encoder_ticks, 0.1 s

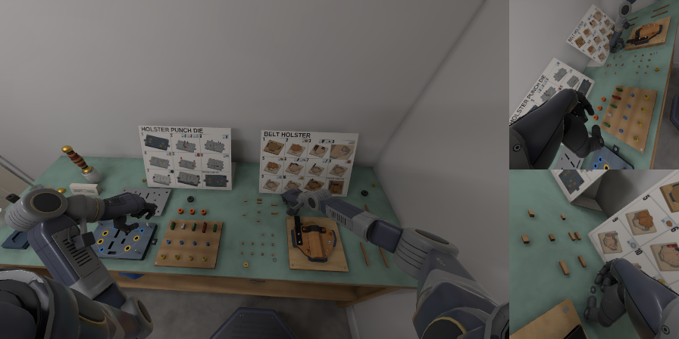R joints 33 50 -99 52 65 -24 -6, 576 -129 -4, 0 0 -100, 84 54 0, 14, tips 17 26 107, 18 67 107, 6 43 74, -10 40 66, -21 39 60. L joints 63 19 -16 110 48 -115 -60, 358 356 233, 0 0 -100, -78 63 0, 10, tips 17 -29 107, 18 -65 108, 6 -44 74, -10 -40 66, -22 -39 59. Torso joints 729. Base. Head 3 48. Camera 112 5 769, 67 3 -74, 5 -100 0
2423,2622,921,2639,2791,1779,1974,14,17,26,107,18,67,107,6,43,74,-10,40,66,-21,39,60,2764,2268,1864,3294,2594,738,1364,10,17,-29,107,18,-65,108,6,-44,74,-10,-40,66,-22,-39,59,729,0,0,2048,2082,2594

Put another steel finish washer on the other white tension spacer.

2422,2621,921,2638,2790,1779,1975,7,17,32,107,18,62,107,6,43,74,-10,41,66,-21,39,60,2764,2269,1864,3294,2594,738,1365,11,17,-29,107,18,-65,108,6,-44,74,-10,-40,65,-21,-39,59,729,0,0,2048,2083,2594
